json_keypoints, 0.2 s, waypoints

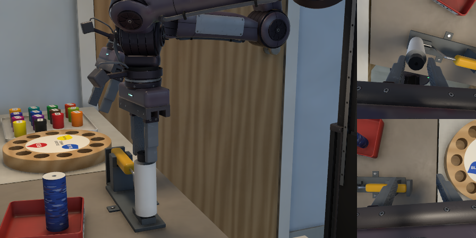R 474 -265 183, 42 -4 -91, -9 -100 0, 70. L 497 -13 143, 0 0 -100, -2 -100 0, 39. Base. Camera 913 781 428, -51 -83 -24, -85 53 -1
{"right": {"points": [423.7, -260.7, 291.9, 478.4, -220.5, 183.3, 470.0, -309.9, 183.1]}, "left": {"points": [496.7, -13.6, 263.0, 496.0, -42.9, 142.9, 497.4, 16.2, 143.0]}, "base": [0.0, 0.0, 0.000]}

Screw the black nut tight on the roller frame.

{"right": {"points": [423.7, -260.9, 291.8, 478.4, -220.5, 183.2, 470.0, -310.0, 182.9]}, "left": {"points": [495.9, -14.5, 262.6, 497.6, -24.0, 142.5, 494.2, -4.1, 142.6]}}
